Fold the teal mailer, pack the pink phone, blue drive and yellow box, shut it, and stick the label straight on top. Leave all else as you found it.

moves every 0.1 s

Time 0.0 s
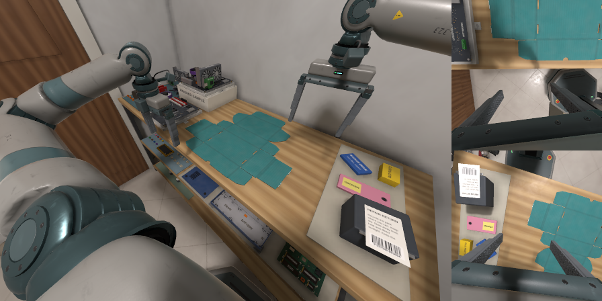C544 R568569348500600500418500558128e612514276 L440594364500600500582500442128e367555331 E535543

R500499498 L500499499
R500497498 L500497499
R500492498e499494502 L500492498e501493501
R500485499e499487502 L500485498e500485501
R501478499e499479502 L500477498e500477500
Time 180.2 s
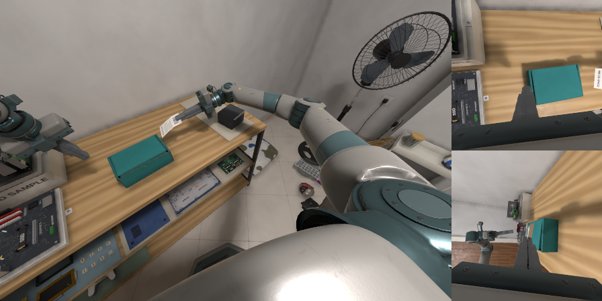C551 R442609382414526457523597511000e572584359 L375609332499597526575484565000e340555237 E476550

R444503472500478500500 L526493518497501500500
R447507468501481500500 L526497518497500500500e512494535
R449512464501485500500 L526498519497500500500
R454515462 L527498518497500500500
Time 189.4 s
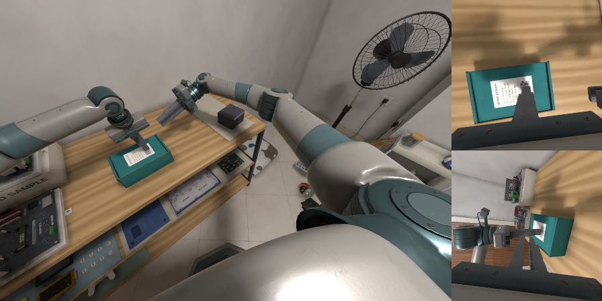C551 R428607375429534439526594522012e543576362 L410631360498599517575490565000e362565278 E476550

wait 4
L500499499
hold
hold
R501496499500500500538 L497478496
R501493499 L493459490500500500540
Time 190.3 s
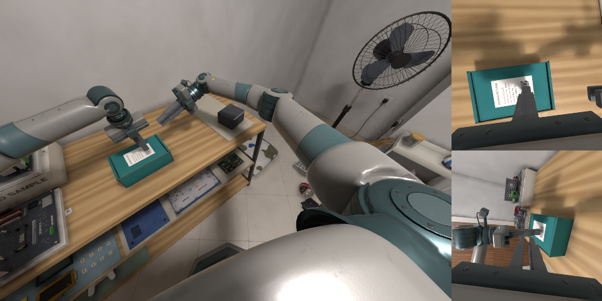C551 R428607374429534439526594522014e543576362 L410629359498599517575490565000e362564278 E476550

R501491499 L482455477500500500540e482477480
R500490498 L472468464500500500540e474482467
R500491498 L462479455500500500513
R500491498 L460486452
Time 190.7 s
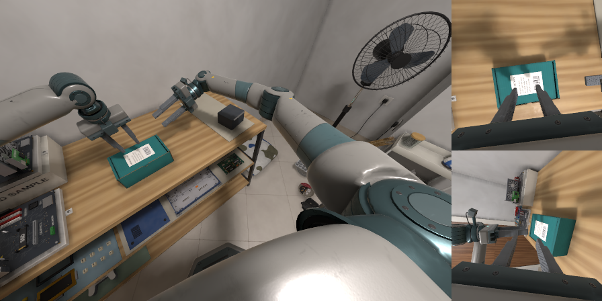C551 R428604375429534439526594522050e543575362 L401617348498598517575490565050e353557267 E476550

R500491499 L459488451
R501490499 L460489451
R501490499 L460488451
R501491499 L463489454
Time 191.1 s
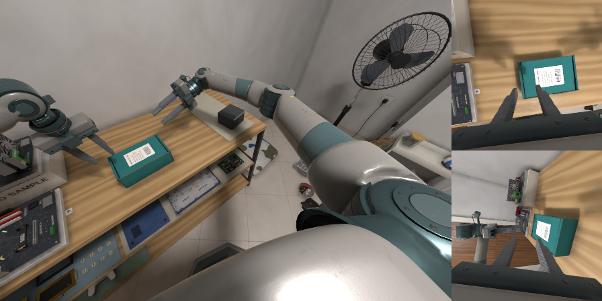C551 R428601375429534439526594522050e544573363 L386612331498598518575489565050e343556246 E476550

R501494499 L475492468
hold
hold
hold
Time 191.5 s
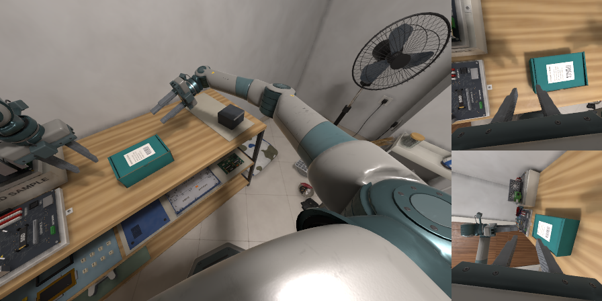C551 R428600375429534439526594522050e544573363 L379611323499598517575490565050e340555237 E476550

hold
L501499499
hold
hold
